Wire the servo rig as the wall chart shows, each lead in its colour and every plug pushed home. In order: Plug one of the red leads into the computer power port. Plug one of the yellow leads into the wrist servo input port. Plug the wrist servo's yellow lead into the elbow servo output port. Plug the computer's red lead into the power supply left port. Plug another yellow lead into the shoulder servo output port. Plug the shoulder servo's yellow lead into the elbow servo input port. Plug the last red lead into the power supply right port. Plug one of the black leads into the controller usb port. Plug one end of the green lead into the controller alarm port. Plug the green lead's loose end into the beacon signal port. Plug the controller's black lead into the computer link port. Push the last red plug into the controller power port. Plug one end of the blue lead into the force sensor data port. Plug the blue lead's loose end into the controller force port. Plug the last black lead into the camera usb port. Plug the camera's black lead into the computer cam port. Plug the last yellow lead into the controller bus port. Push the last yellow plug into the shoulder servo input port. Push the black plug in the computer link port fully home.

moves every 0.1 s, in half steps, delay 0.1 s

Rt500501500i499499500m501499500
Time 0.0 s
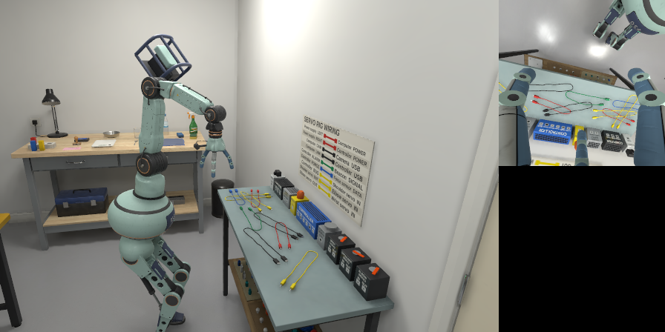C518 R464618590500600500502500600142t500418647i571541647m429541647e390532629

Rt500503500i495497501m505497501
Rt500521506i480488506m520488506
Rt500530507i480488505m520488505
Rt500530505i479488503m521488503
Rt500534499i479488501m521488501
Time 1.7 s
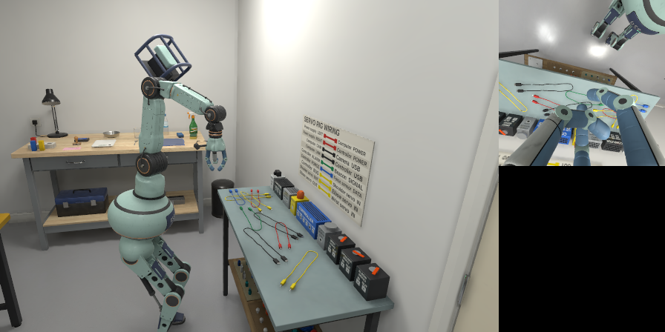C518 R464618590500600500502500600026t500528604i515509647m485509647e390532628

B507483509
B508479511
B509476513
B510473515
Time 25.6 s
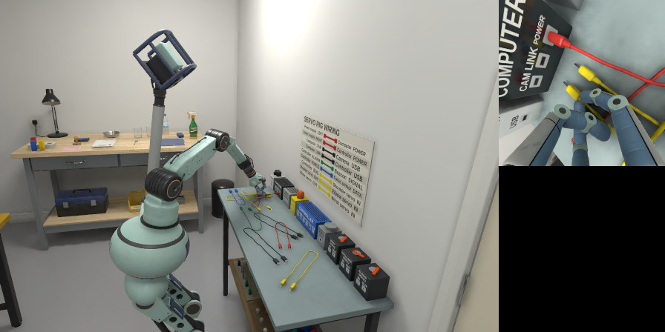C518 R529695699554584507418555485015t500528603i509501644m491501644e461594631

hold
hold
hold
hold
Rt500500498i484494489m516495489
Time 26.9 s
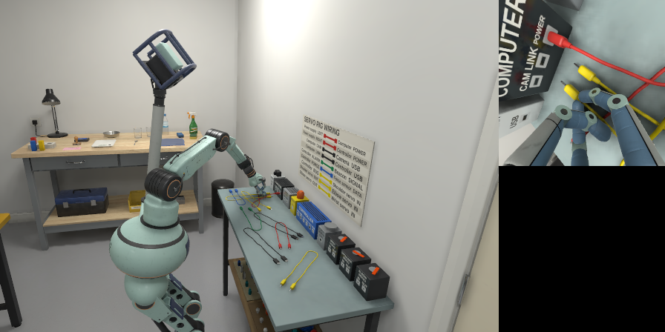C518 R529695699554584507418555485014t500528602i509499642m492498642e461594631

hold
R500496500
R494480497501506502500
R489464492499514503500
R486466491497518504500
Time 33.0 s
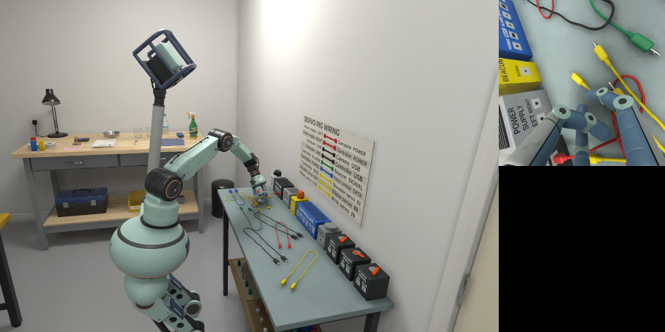C518 R529689663539580455448560561026t500528602i515509647m485508646e465593628

hold
R507498478500502500500
R511498460500504500500
R511508465500504500500
R508520480498504501500
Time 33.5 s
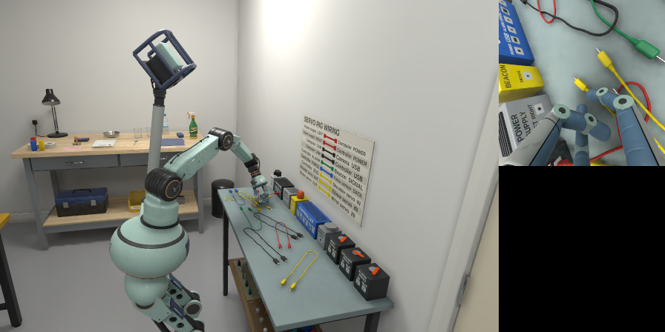C518 R530689658538580454449560562026t500528602i515509647m485508646e466591626

R503522492
R499518498
hold
R500502500
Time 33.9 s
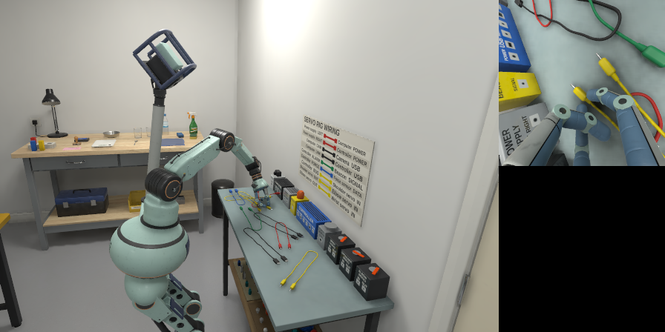C518 R531693656537580453450560563026t500528602i515509647m485508646e468593626

hold
hold
hold
R500502500
R500506500
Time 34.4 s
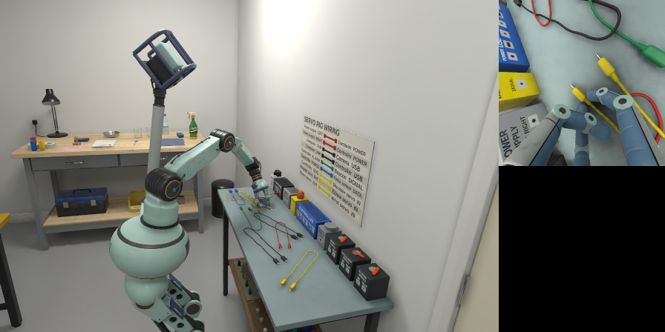C518 R531693656537580453450560563026t500528602i515509647m485508646e468593626

R500506500
R500504500
R500506500
Rm500501501
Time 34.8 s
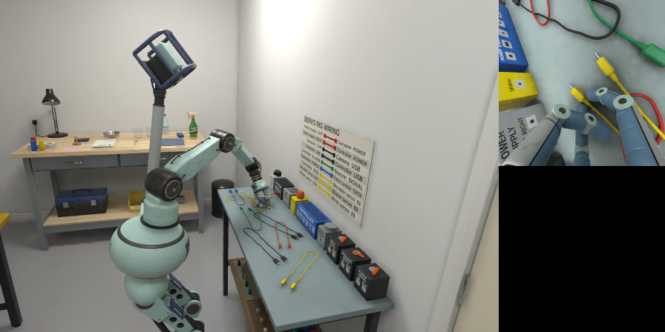C518 R530694656537580453450560563026t500528602i515508646m485508646e468594626

Ri501503501
Ri501504502m499503502
Ri502506502m499505502
Ri502507502m498506503
Ri491499500m508499500
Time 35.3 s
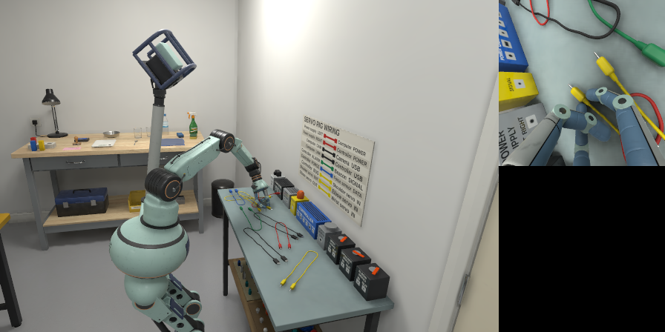C518 R530694656537580453450560563025t500528602i515508647m486508647e468594626

R500506500500500500500i483492491m517492491
hold
Ri491496494m510496494
Ri492501497m508500497
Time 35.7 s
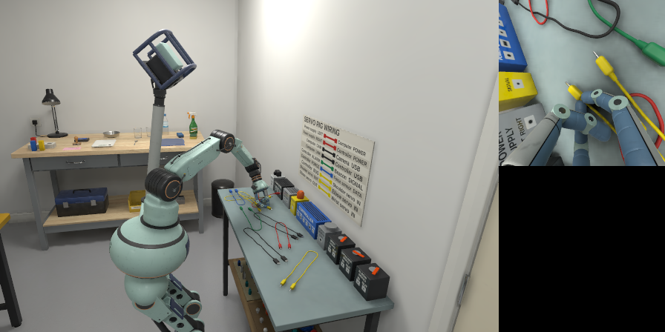C518 R531695656537580453450560563014t500528602i508502644m492502644e468594626

Rm508501497
Ri493501497
hold
hold
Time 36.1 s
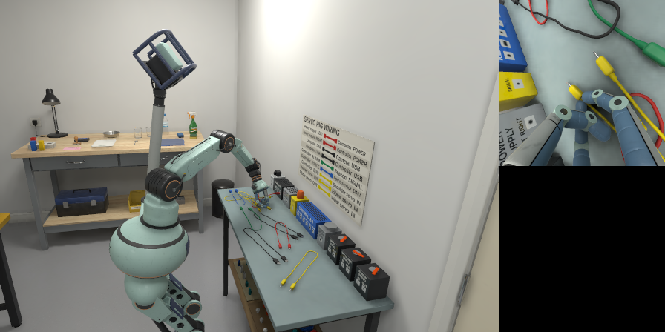C518 R531695656537580453450560563015t500528602i509504645m492504645e468594626

hold
Rt500500498i484492489m514492489
Rm515492489
Rt500500499
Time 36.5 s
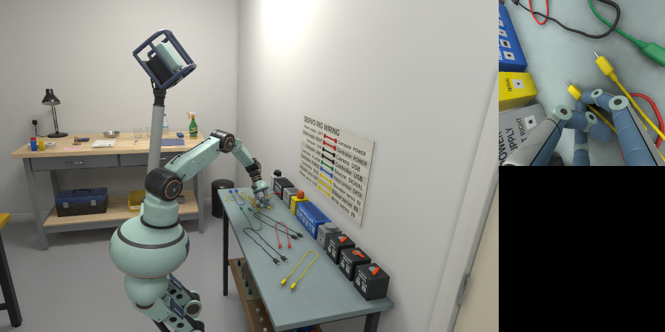C518 R530695656537580453450560563014t500528601i508501643m492501643e468594626

Rt500500501i486498492m515499492
Rt500500502m514500493
hold
hold
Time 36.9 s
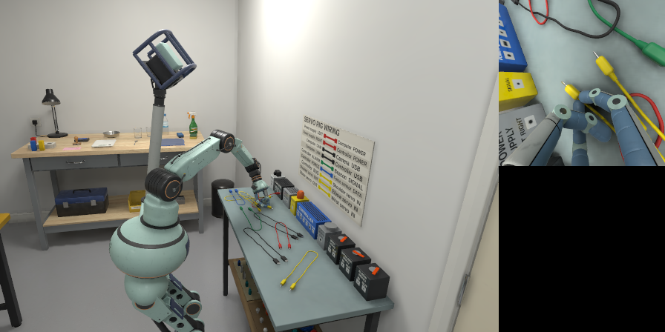C518 R530695656537580453450560563014t500529602i508499643m492499643e468594626

hold
hold
R493472504497494499500
R485442510496488500500
R474424518494478501500
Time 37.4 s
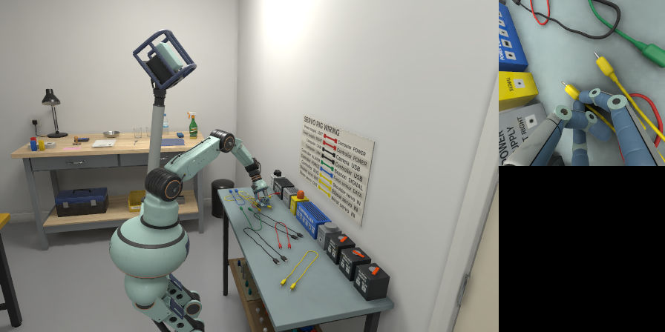C518 R530692656538580453449561561014t500529602i508499643m492499643e467592626

R465420523489470501500
R464412526487468500500
R469406523488470499500
R477402517490472498500
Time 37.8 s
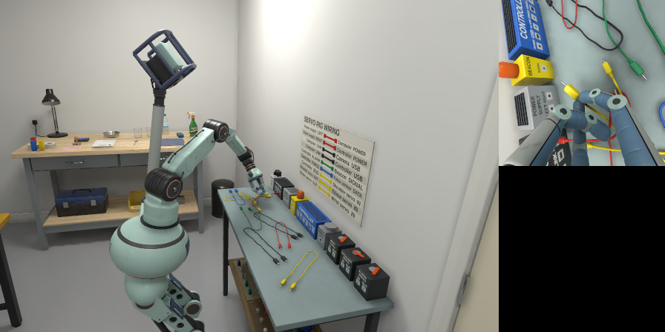C518 R524674661547577456438564545014t500529602i508499643m492499643e459579624

R485400510491474496500
R489398506493476495500
R495396503495480494500
R498398501495482491500
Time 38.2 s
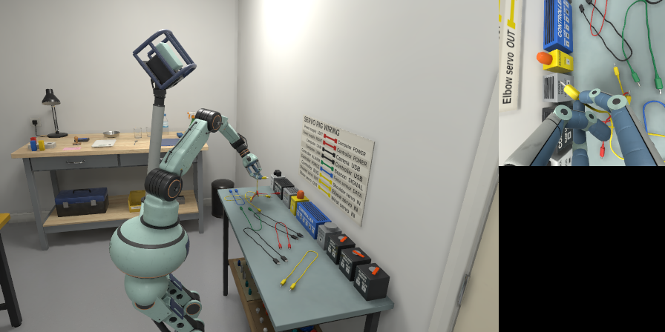C518 R520652664558573463432568528014t500528603i508499643m492499643e452565618

R500400500495482491500
R500398500495482491500
R500398500495484491500
R502398499496486488500
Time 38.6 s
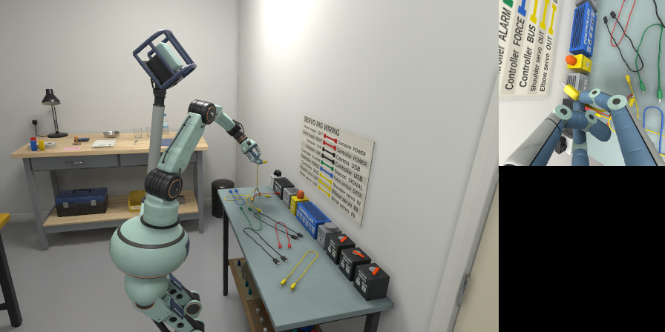C518 R520629664567568469433573516014t500529602i508499643m492499643e446555609

R502398499498486488500
R502398499499486489500
R502398499496486488500
R502398499498488488500
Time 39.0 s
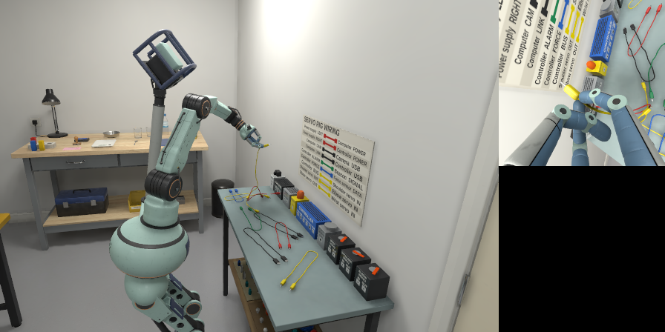C518 R521606664575562476438578507014t500529603i508499643m492499643e441548601

R502398499500488487500
R502398499500490487500
R500400500498490488500
R502406499500492487500
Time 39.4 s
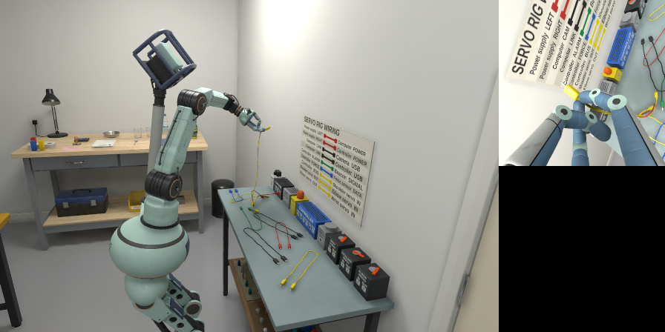C518 R521583664582554483445584501014t500529602i508499643m492499643e438543594

R502416499500494487500
R502428499501494488500
R501440502500496491500
R500456500501498493500
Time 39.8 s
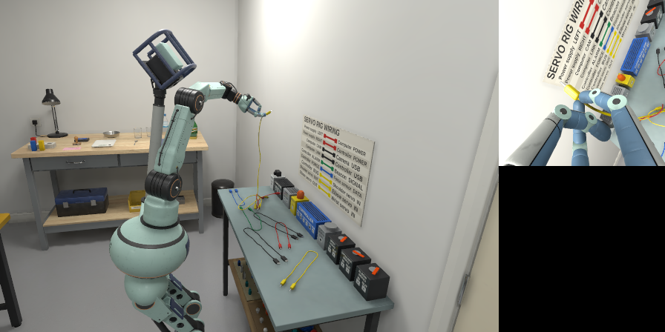C518 R521564664588546487453588498014t500529602i508499643m492499643e436541591

R500474500
R502480499501498497500
R502482499500498496500
R500490500
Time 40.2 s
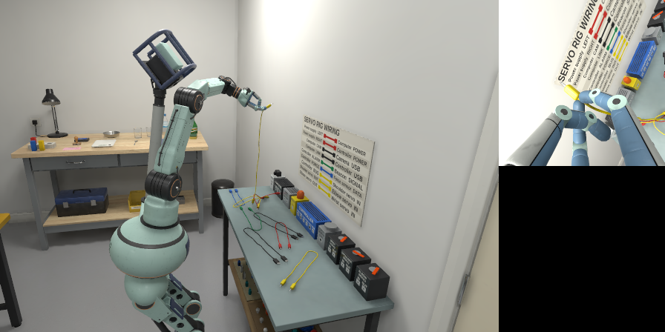C518 R522557664589543489456590497014t500528603i508499643m492499643e435541591

hold
hold
hold
hold
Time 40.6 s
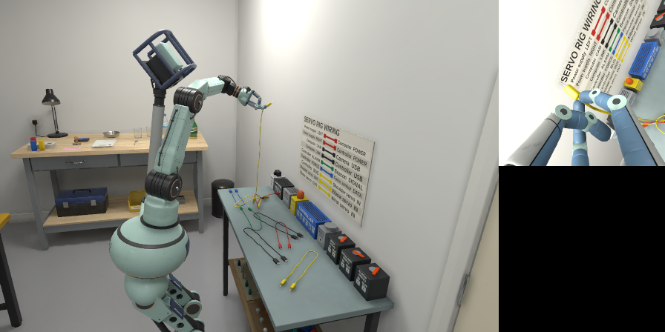C518 R522555664590542489457590497014t500529602i508499643m492499643e435541591

hold
hold
hold
hold
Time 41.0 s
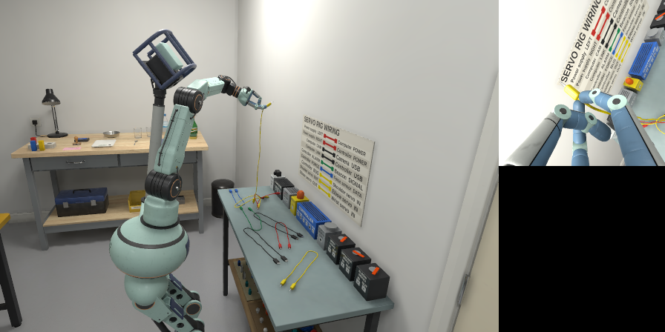C518 R522555664590542489457590497014t500529603i508500643m492499643e435541591

hold
R500498500
hold
R500500500
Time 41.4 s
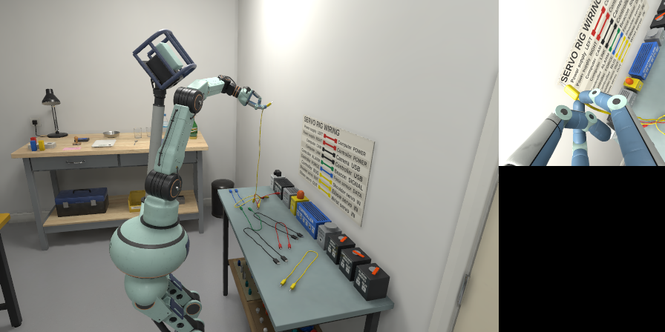C518 R522555664590542489457590497014t500529602i508499643m492499643e435541591

hold
hold
hold
hold
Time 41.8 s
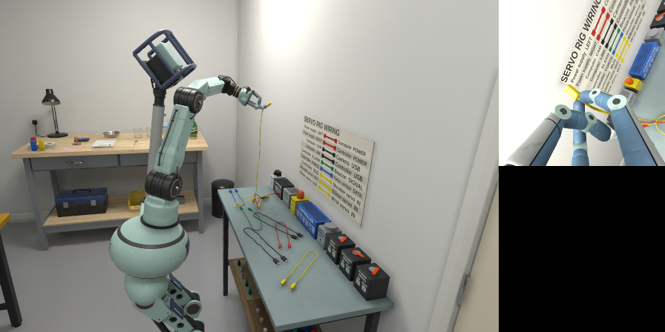C518 R522555664590542489457590497014t500529602i508499643m492499643e435541591

R488498504
R480496508
R476494510
R476494510
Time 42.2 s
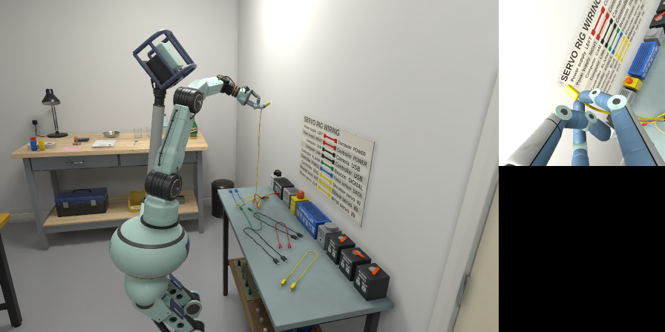C518 R520555665590542489457590497014t500528603i508500643m492499643e435541591

R476494510
R477494512499500503500
R476494510
R476496510
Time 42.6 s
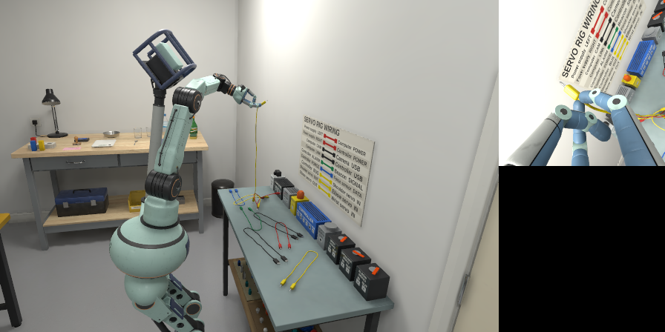C518 R514553668590543489457590497014t500529602i508500643m492499643e433541593

R476496510
R476494510
R474494511
R476494510500502500500
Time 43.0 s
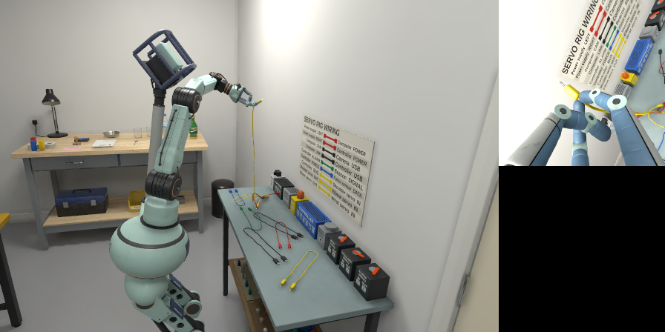C518 R509552670590543489456590497014t500529603i508500643m492499643e432542594

R479496511
R481496510
hold
R496500500
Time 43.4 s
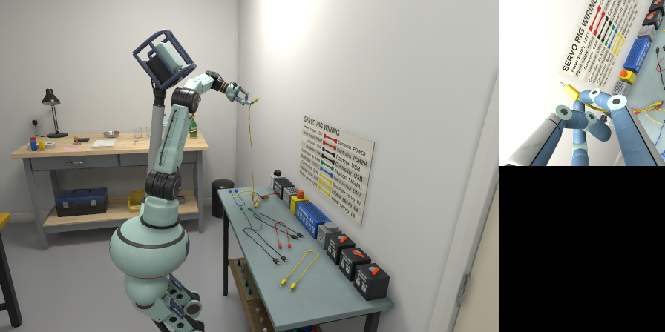C518 R504551672590543488456590497014t500529602i508500643m492499643e431542596

hold
R500500500
hold
hold
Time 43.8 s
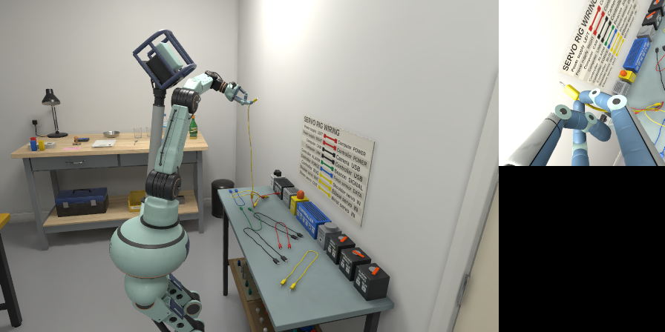C518 R503551672590543488456590497014t500529602i508500643m492499643e431542597

hold
R520496494
R541494488501500502500
R551494485
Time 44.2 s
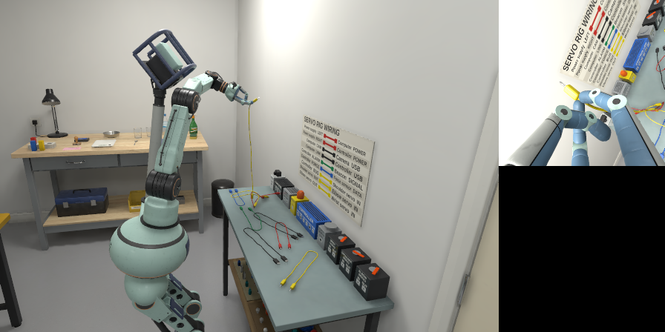C518 R505551672590543488456590497014t500528603i508500643m492499643e431542596

R549492486
R549492486
R547494487
R549494486
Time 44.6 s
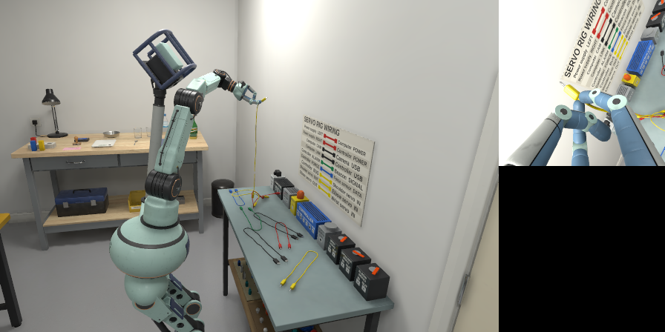C518 R516549669589544488456590497014t500529602i508500643m492499643e434543596

R548494484500500500500
R548492484
R548492484
R547494487
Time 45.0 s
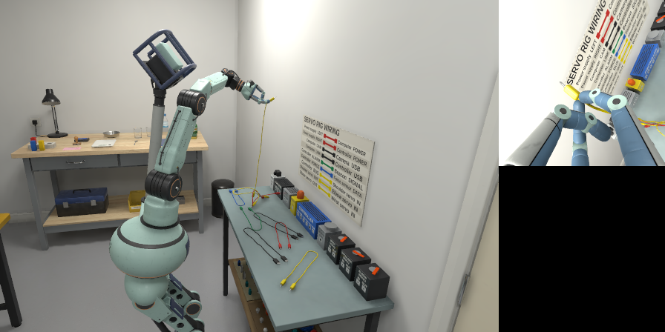C518 R527548665589544488455589497014t500529603i508500643m492499643e438544596

R547494487
R547494487501500497500
R541494488
R531494490
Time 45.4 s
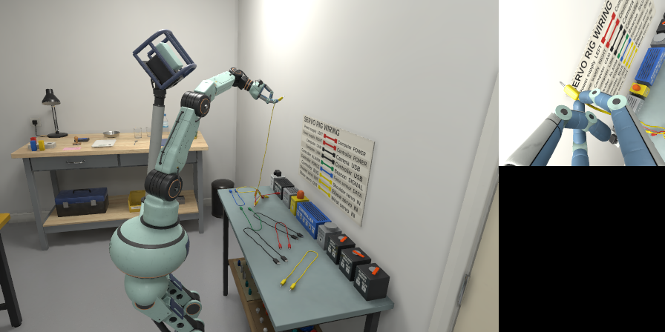C518 R538547662589544488456590498014t500529602i508500643m492499643e442546597

R521498493
hold
R502500499
hold
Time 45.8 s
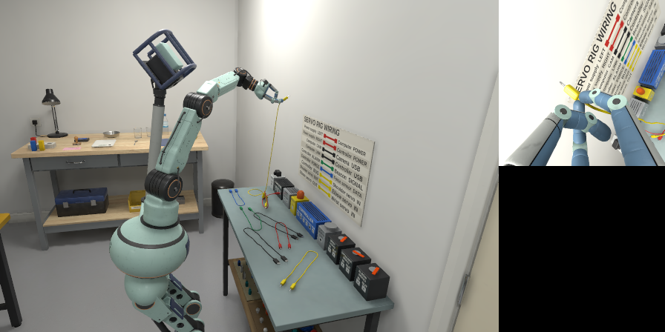C518 R543546661589543488456590498014t500529602i508500643m492499643e444547597

hold
hold
hold
hold
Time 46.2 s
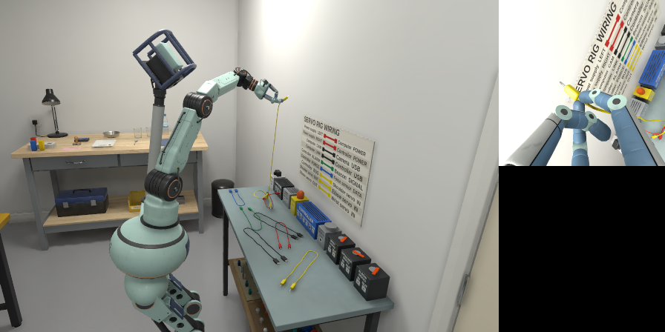C518 R543546660589543488456590498014t500528603i508500643m492499643e444547597

hold
hold
hold
R489480492500490500500
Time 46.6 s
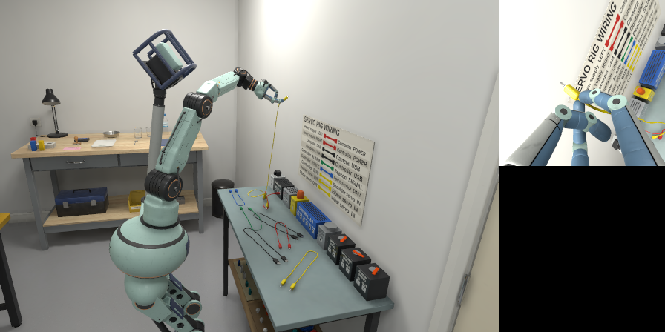C518 R543546660589543488456590498014t500529602i508500643m492499643e444547597

R477460487498482501500
R469448480499478503500
R471448479501478502500
R474450475500480500500
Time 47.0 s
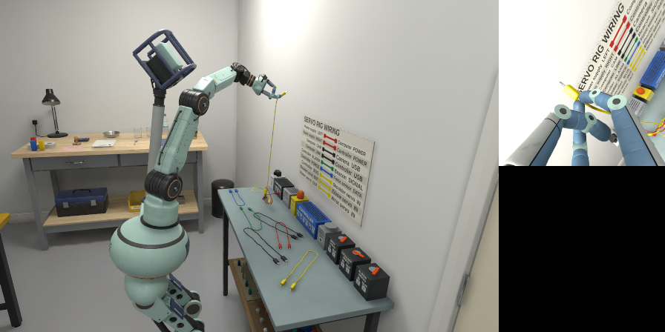C518 R538539658590544498456589492014t500529603i508500643m492499643e440542590

R475452470500482500500
R478458457502488499500
R483468446502494499500
R490478442500500500500
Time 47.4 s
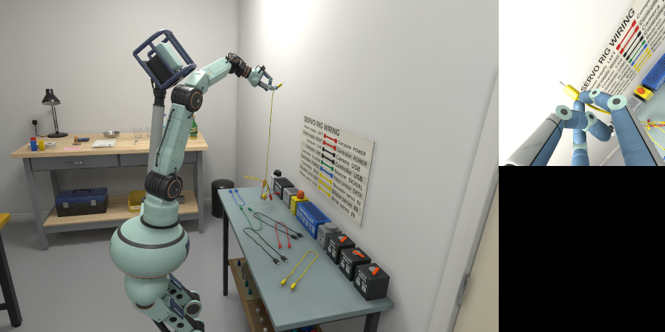C518 R533529652590543510458590487014t500529602i508500643m492499643e435537578

R495488448498506501500
R499496471
hold
hold
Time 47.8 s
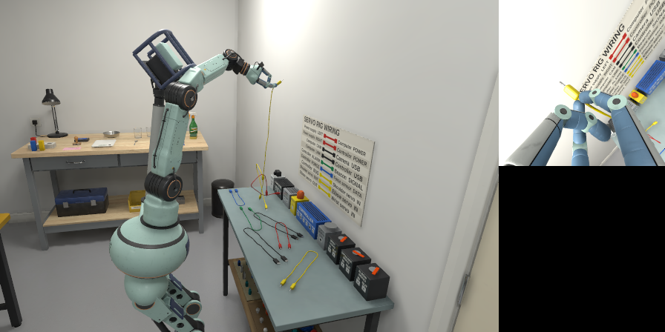C518 R531526641590543508458590487014t500529602i508500643m492499643e432535571

hold
hold
hold
hold
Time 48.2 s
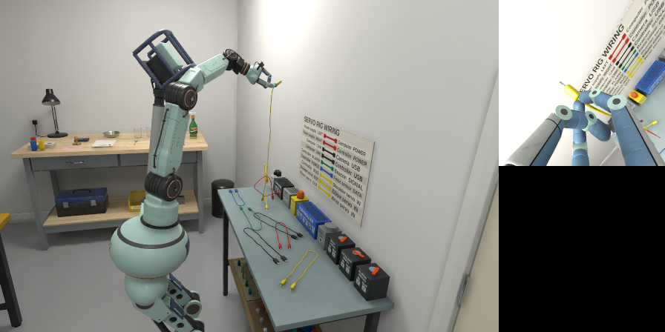C518 R531526641590544508457590487014t500528603i508500643m492499643e432535571

hold
hold
hold
hold
